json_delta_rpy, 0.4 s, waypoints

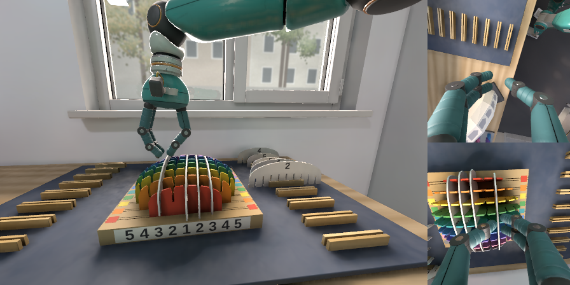R 476 186 139, -4 8 -100, -34 94 8, 5, tips 0 -12 145, 12 11 147, -12 11 147. L 243 477 259, 5 2 -100, -90 -44 -6, 20, tips 0 19 145, 12 -18 147, -12 -18 147. Base. Head 12 12. Camera 189 19 219, 96 20 -21, 21 -98 0

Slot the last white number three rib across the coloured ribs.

{"right": {"position": {"x": 14.8, "y": 17.8, "z": -3.3}, "rotation": {"roll": 2.2, "pitch": 0.6, "yaw": 0.0}, "thumb": {"thumb_x": 0.0, "thumb_y": 0.1, "thumb_z": 0.3}, "index": {"index_x": 0.0, "index_y": 0.1, "index_z": 0.0}, "middle": {"middle_x": 0.0, "middle_y": 0.1, "middle_z": 0.0}}, "left": {"position": {"x": 0.2, "y": 0.0, "z": -0.1}, "thumb": {"thumb_x": 0.0, "thumb_y": 0.1, "thumb_z": 0.0}, "index": {"index_x": 0.0, "index_y": -0.1, "index_z": 0.0}, "middle": {"middle_x": 0.0, "middle_y": -0.1, "middle_z": 0.0}}}
